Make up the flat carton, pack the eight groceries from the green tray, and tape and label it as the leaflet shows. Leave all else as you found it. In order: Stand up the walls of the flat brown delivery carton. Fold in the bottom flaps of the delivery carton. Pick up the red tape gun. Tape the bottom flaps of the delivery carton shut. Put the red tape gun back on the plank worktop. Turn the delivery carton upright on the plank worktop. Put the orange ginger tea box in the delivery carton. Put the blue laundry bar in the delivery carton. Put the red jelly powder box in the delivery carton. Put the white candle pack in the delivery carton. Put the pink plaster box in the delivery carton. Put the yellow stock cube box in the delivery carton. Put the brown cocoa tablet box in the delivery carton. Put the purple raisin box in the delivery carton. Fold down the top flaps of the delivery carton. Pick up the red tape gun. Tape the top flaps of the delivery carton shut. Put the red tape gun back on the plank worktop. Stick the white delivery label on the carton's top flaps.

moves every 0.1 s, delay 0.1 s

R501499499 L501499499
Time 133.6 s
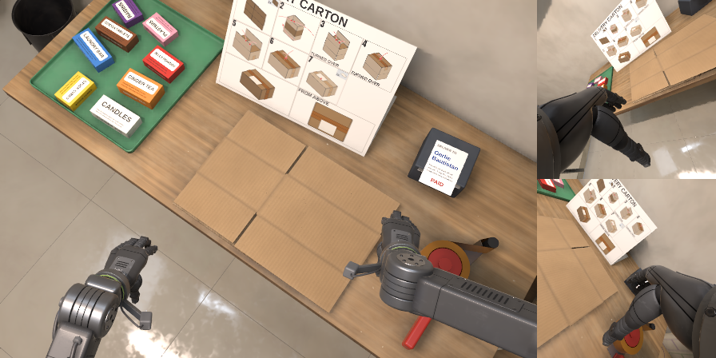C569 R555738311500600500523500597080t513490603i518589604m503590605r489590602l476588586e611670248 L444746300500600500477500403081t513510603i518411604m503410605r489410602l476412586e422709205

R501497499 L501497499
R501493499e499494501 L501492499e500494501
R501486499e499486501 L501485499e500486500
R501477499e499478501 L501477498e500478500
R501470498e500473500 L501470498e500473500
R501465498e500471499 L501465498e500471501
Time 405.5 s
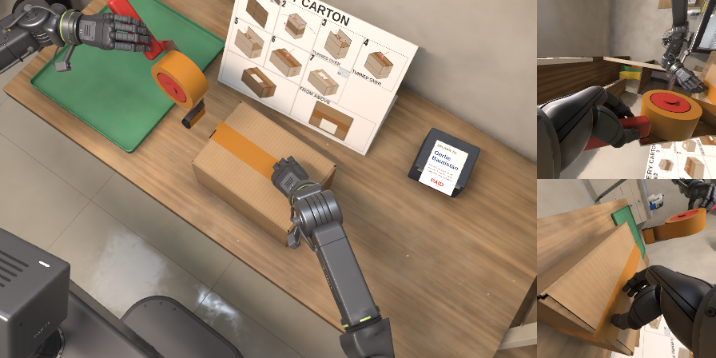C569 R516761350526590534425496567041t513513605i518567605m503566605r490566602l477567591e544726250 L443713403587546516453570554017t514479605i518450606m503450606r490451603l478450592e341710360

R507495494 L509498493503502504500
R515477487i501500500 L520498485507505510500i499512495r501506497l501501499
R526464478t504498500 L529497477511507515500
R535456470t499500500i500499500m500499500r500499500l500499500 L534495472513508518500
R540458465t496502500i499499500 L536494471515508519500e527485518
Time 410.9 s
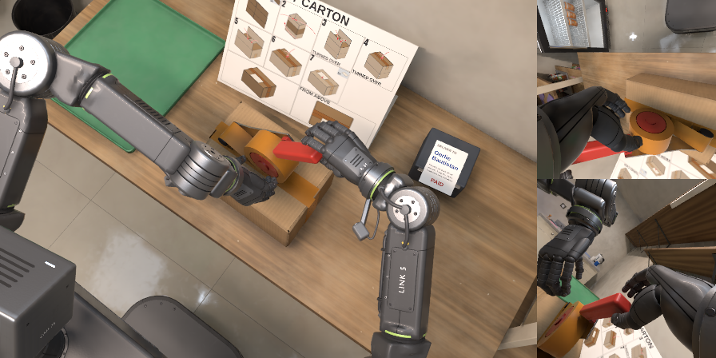C569 R523711347457574552442433547038t513514605i518565605m503564605r490565602l477567591e546721248 L492729344518565574448442563043t513488604i518433605m503433605r489433602l477431592e411669363

L432500530e426510515
L435500528e427513510
L452500520e446511505
hold
hold
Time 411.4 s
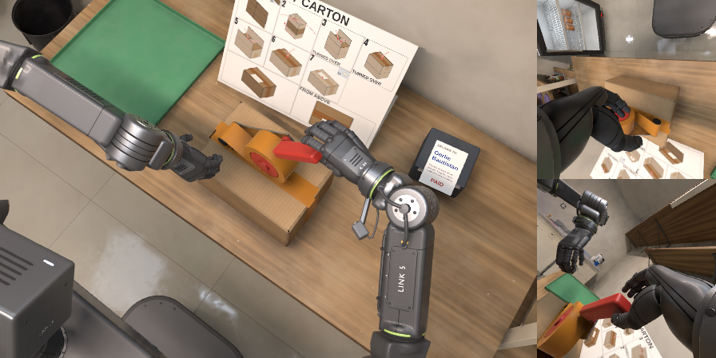C569 R523711347457574552442434547038t513514605i518565605m503564605r490565602l477567591e545721248 L467729355518565574448443563043t513488604i518433605m503433605r489433602l477431592e383672369

hold
hold
hold
hold
L498499500
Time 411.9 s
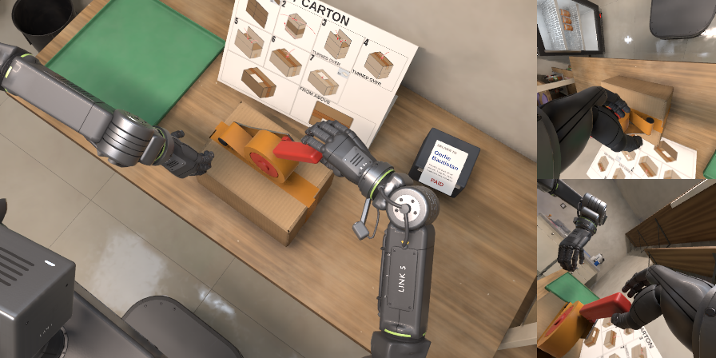C569 R523711347457574552442434547038t513514605i518565605m503564605r490565602l477567591e545721248 L465729357517565574449442563043t513488604i518433605m503433605r489433602l477431592e381673369

R499499499 L497499500
R500499498 L497498500
L497499500
hold
R499499499
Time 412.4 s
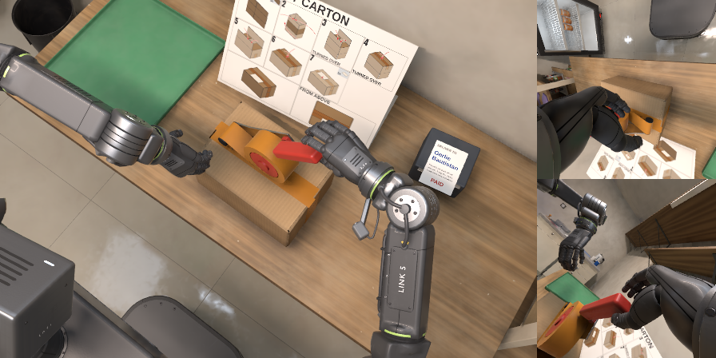C569 R523711347457574552442434547038t513514605i518565605m503564605r490565602l477567591e546721248 L464729357517565574449442563043t513488604i518433605m503433605r489433602l477431592e380673369

hold
hold
R493511501508506494500 L499499499
R486522503516513488500
R479531505523520483500
R474533507526523481500
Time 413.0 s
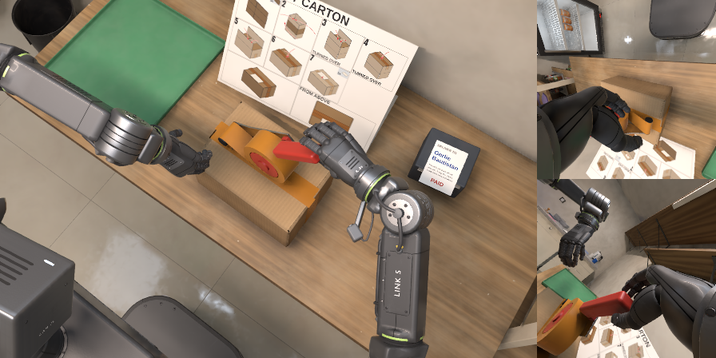C569 R522714348464573559441434546038t513514605i518565605m503564605r490565602l477567591e545723245 L464729357517566574449442563043t513488604i518433605m503433605r489433602l477431592e380673369

R471532509524521483500
R470530510520517487500
R473525508514511492500
R478520506t500503500i500497500m500497500r500497500l500498500
R485515505t500505500i500495500m500495500r500495500
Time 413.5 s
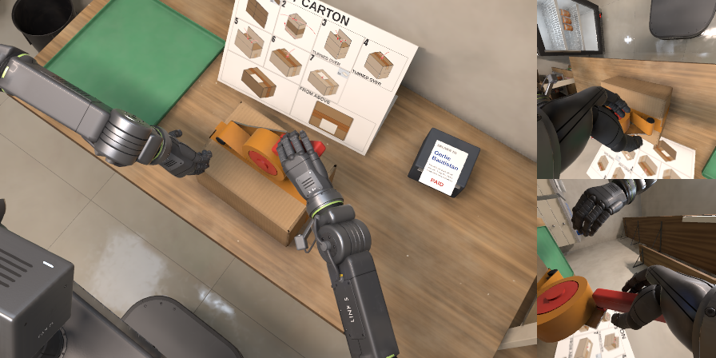C569 R514726352498556583439434543038t513514605i518565605m503564605r490565602l476567591e545727235 L464728357517565574449442563043t513488604i518433605m503433605r489433602l477431592e380673369

Rt500505500i500499500m500495500r500495500
Rt500505500m500500499r500495500
Rt500505500r500495500
Rr500499500
Rt500505500
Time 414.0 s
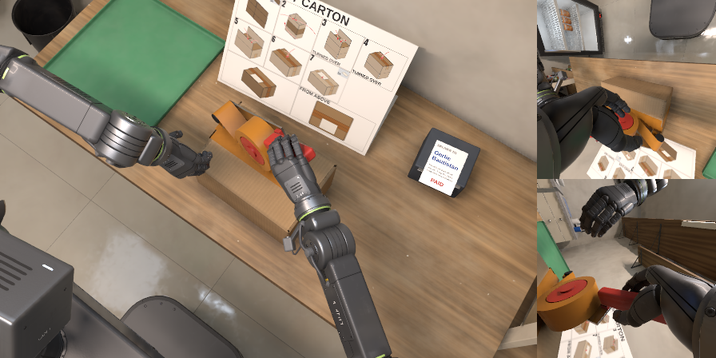C569 R511728353500553585439433542032t513520605i518566606m503564605r490560603l476565591e545727236 L464728356517565574449442563043t513488604i518433605m503433605r489433602l477431592e380673369

Rt500505500i500499500m500500501
hold
Rt500504500i500499500
Rt500504500
Rt500504500
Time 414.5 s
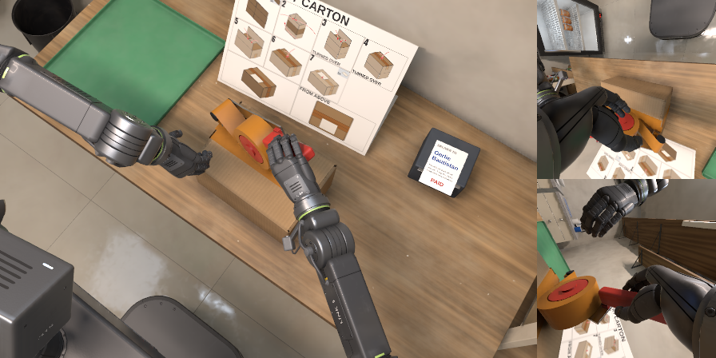C569 R510728353500553585439433542027t513526605i518567606m503565606r490561603l476565591e545727236 L464728356517565574449442563043t513488604i518433605m503433605r489433602l477431592e380673369

Rt500504500i500499500
Rt500504499m500499499
Rt500504499
Rt500504500i500500499
hold
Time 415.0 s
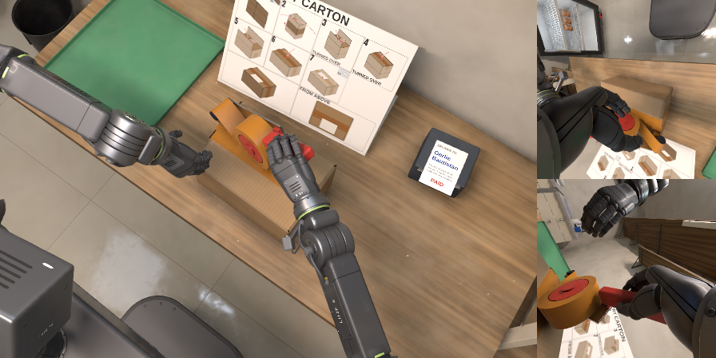C569 R510728353500553585439433542021t513533604i517568606m503565605r490561603l476565591e545727236 L464728357517565574449442563043t513488604i518433605m503433605r489433602l477431592e380673369

hold
Rt500503498i500497500r500499499l501499500
Rt501514494i500491500m501495499r500498499l501498500
Rt503523488i500485498m501492498r500496499
Rt503525486i500484497m501491497r500495499l500498500
R499501502t503524487i500484497m500491498l500498500
R499495502r500495499
R499488501m500491498
R499481501r501495499l501501500e503488505
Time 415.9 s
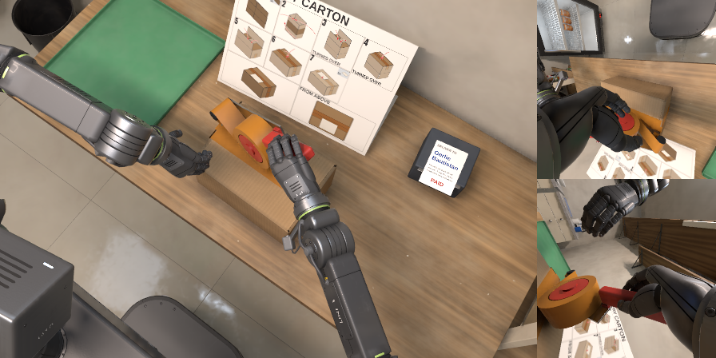C569 R510728353500553585439433542016t514536603i518566605m503564605r489561602l476561591e545727236 L464728357517565574449442563043t513488604i518433605m503433605r489433602l477431592e380673369

R501477498500501501500
R515483491500504508500t501525486i499487497m500493498r500499500
R531493483500508516500
R545502476500512524500
R553508472499515530500
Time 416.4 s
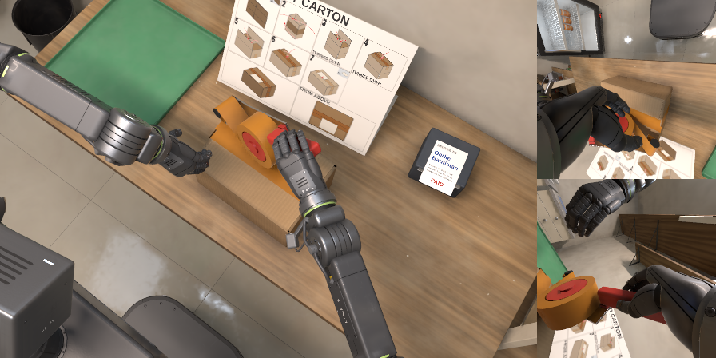C569 R514723352499555584444430545016t515535604i518565605m503563605r489560602l477562591e546724234 L464728357517565574449442563043t513488604i518433605m503433605r489433602l477431592e380673369

R553511470499516533500
R550513469499515535500
R544515469500515534500
R539517469502515534500
R536520470503516534500
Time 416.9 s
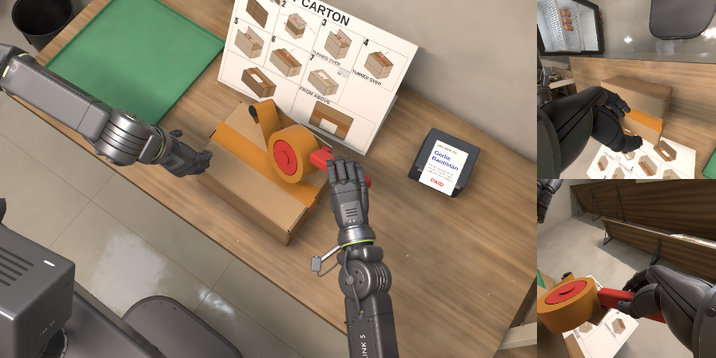C569 R534727341492554584488416553016t514534604i517564605m503562605r489560602l477562591e541731218 L464729357517566574449442563043t513488604i518433605m503433605r489433602l477431592e380673369

R535523469505517534500
R534527469507519533500
R534531467509522532500
R533535467510526529500t502527486i500489498m500494498r501498499l499499500
R531537466510529527500e456542484
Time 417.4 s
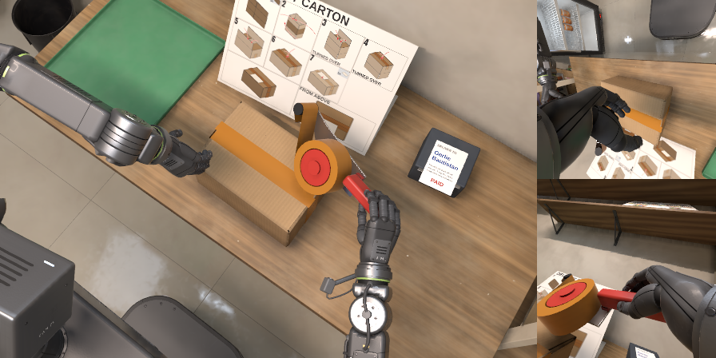C569 R548736329490544589537419545016t513534604i517564605m503562605r489560602l477562591e530743207 L464729357517566574449442563043t513488604i518433605m503433605r489433602l477431592e380673369

R529536466510531525500e456539489
R527535467510532523500r501496499l500501500e456537494
R526532468510533522500e459534500
R526531468509534521500e463530505
R526528468507535521500e470525508
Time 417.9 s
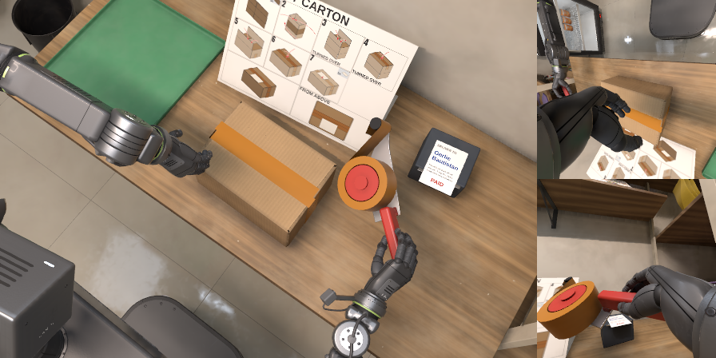C569 R561750316515533593574434512017t511533604i517563605m503562605r490560602l476562591e514758202 L464729357517565574449442563043t513488604i518433605m503433605r489433602l477431592e380673369

R527528467505535521500e477520511
R528527466502533523500t505528485i500491498m501495498r500497500l500499500
R529527464499531525500
R529526463496529526500
R528525463494526528500e508499508
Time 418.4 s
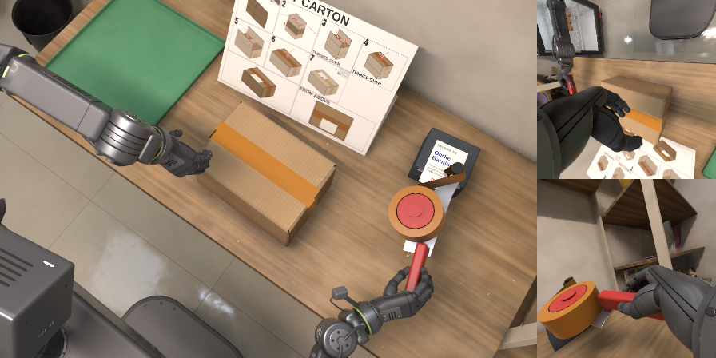C569 R574762302545538581586459471017t511534604i517564605m503563605r490561602l476562591e506764204 L464729357517565574449442563043t513488604i518433605m503433605r489433602l477431592e380673369

R523523464493522529500e513495505
R518523467492517528500e515493503
R510531477494511520500e506498503
R504540487t506526485i501488498m500493498r500495499e496504503
R500536495
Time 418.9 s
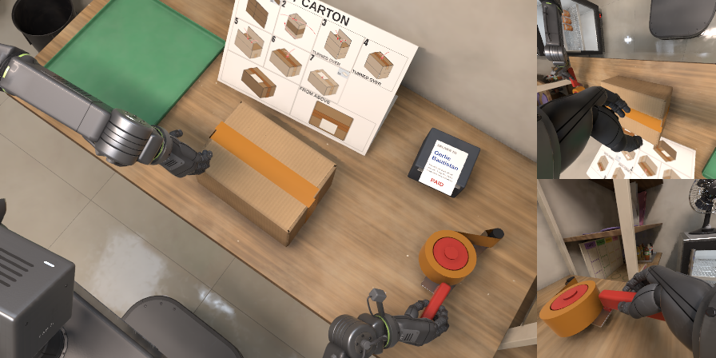C569 R584773288547563562585487449017t512535604i517565605m503563605r490561602l476562591e510763206 L464729357517565574449442563043t513488604i518433605m503433605r489433602l477431592e380673369

R499526498
R499516499
R499512499500500501500t503520491i499492499m500495499r500496499
Rt500507498i500497500m500498500r500499500
Rt499499500i500500501m500501500r500501500l500501500
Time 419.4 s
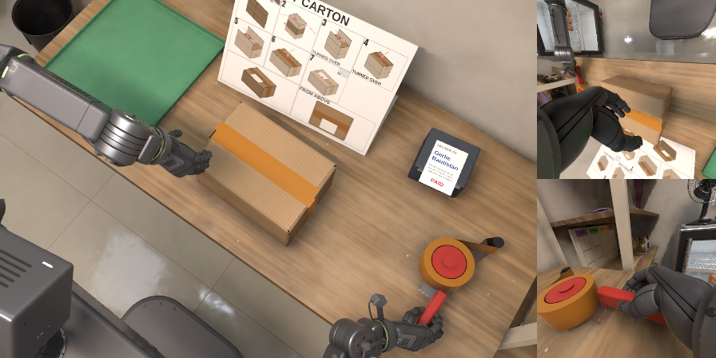C569 R584784287547565560584489447016t514535604i518565605m503563605r490561602l476562591e507765207 L464729357517565574449442563043t513488604i518433605m503433605r489433602l477431592e380673369

R499500500t499499500i500501500m500501500r500502500l500502500
Rt500498500i500501500m500502500r500503500l500503500
Rt500498500i500502500m500503500r500503500l500503500
Rt500492500i500505500m500506500r500506500l500505500
Rt500483500i500510500m500508500r500507500l501507500
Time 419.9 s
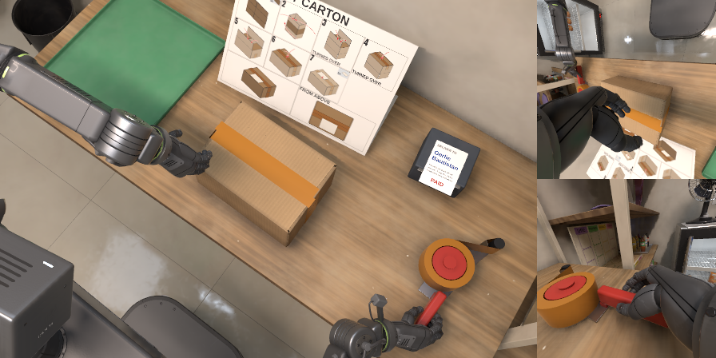C569 R584785287546565560584490447023t513531604i518568605m503566605r489565603l476565591e507765207 L464729357517565574449442563043t513488604i518433605m503433605r489433602l477431592e380673369

Rt500483500i500507500m500505500r500504500l501504500
Rt500487500i500502500m500501500r500500499l501501500
R499497499i500497500m500497500r500497500
R499485499i500496500m500496500r500498500
R499471499i500496500m500495500
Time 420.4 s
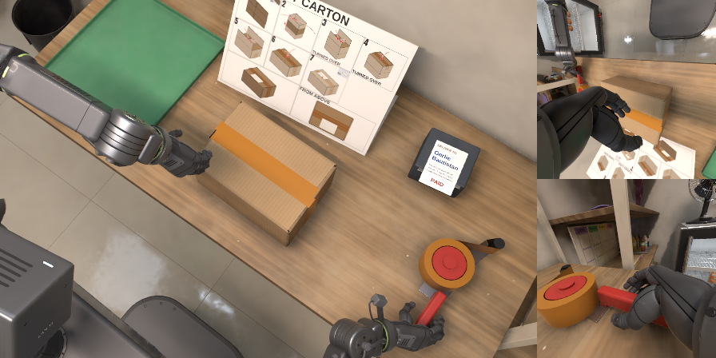C569 R584785287546565560584490447046t513513604i518573605m503570605r489568602l477569591e507765207 L464729357517565574449442563043t513488604i518433605m503433605r489433602l477431592e380673369

R499459500t500499500i500496500m500497500e514490498
R499456500i500495500e516489499
R499467500
R499481500
hold
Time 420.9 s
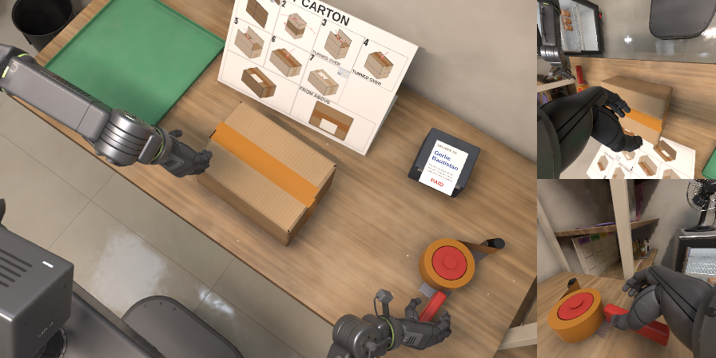C569 R584771287546565560584490447042t513512604i518567605m503567605r489567602l477569591e511762206 L464729357517565574449442563043t513488604i518433605m503433605r489433602l477431592e380673369

hold
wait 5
R500499500
hold
hold
hold
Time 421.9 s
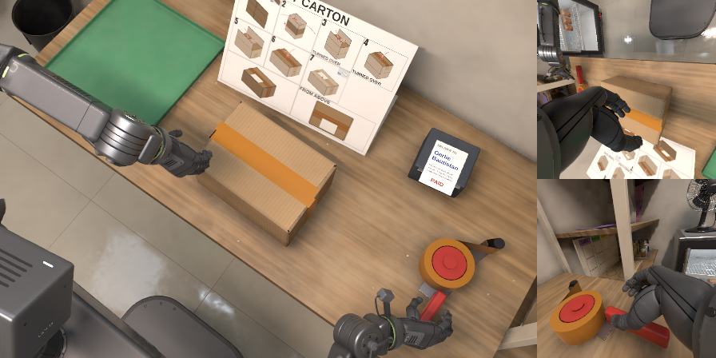C569 R584770287546565560584490447042t513512604i518567605m503567605r489567602l477569591e512762206 L464729357517565574449442563043t513488604i518433605m503433605r489433602l477431592e380673369

R499499499
Rt500497500i500503500m500501500r500499500
Rt500491501i500511501m501507501r500487495l501494500
Rt500483500i501515501m501515501r501471481l503479495
Rt500481499i502519499m502520500r502469465l506464476
Rt500485498m502516499r502481461l504470463
Rr502493474l503485465
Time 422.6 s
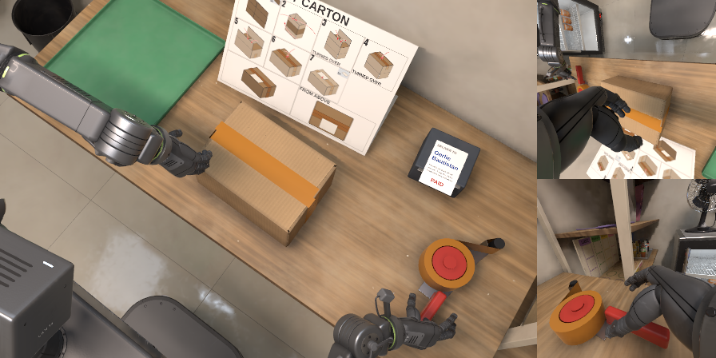C569 R584770287546565560584490447077t512494605i519585606m504584606r491536577l481539579e512762206 L464729357517565574449442563043t513488604i518433605m503433605r489433602l477431592e380673369

Rr500499489
hold
Rr500500496l500501498
Rr500500498 Lt513493501i500491500m500497501r500499500
Rr500500498l500500499 Lt534477495i502477497m500483502r500490500l499497499
Rr500500499 Lt544458482i503458486m500464498r498472498l495487496
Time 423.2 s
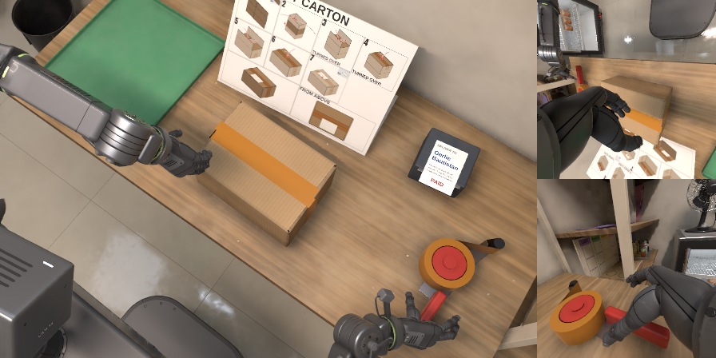C569 R584770287546565560584490447080t512489603i520589604m506589605r492534557l482533551e512762206 L464729357517565574449442563043t515488605i518432605m503433605r489433602l477431592e380673369

Lt533444467i504459481m500448485r497457489l492478490
Lt503442461i503469480r496458481l491472484
Lt489460471r498472482l494479485
Li501494493m501491492r499487489l497487488
Lt493495499i501497496m501494493r500495495l499495494
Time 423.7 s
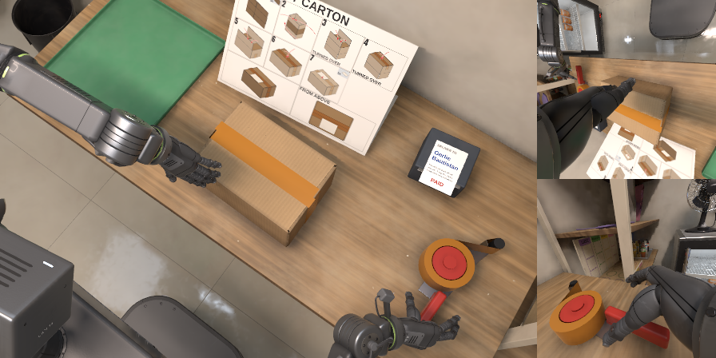C569 R584770287546565560584490447080t512489603i520589604m506589605r492534556l482533550e512762206 L464729357517565574449442563026t555418565i522382584m503378593r486384587l467402577e380673369

R500499502500498499500t500503501i500495501m500497500 L499501501498500500500t497499500m500495494
R503500516496490496500t500508501i500489501m500492500 L498509506488498499500
R506500532493480492500t500512501i500486501m500488500 L497518513477495498500t498499500
R506501545489472489500t500512501i500488500m500488500e526484508 L495526520468493497500t499499500l500501500
R505502550488469487500t500512500i500489500m500488500e528482510 L495529523464492496500
